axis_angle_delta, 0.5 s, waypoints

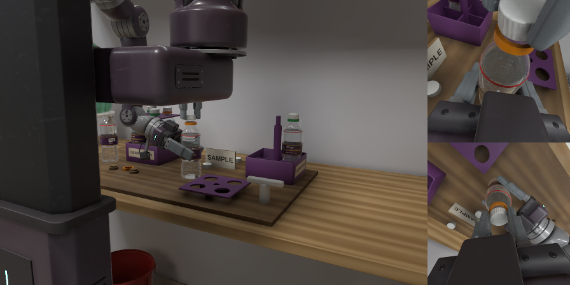R 370 35 200, 0 1 -100, -79 61 1, 31. L 371 26 92, 12 -90 -42, -99 -13 1, 59. Base. Camera -447 -482 315, 86 47 -20, 48 -88 0

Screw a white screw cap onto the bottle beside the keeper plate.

right position: 0.0 0.0 -0.4; rotation: -0.03 -0.01 1.00 19.0; gripper: 3.7
left position: 0.0 0.0 0.0; rotation: -0.11 0.52 -0.85 0.1; gripper: 5.7
base: 0.0 0.0 0.0
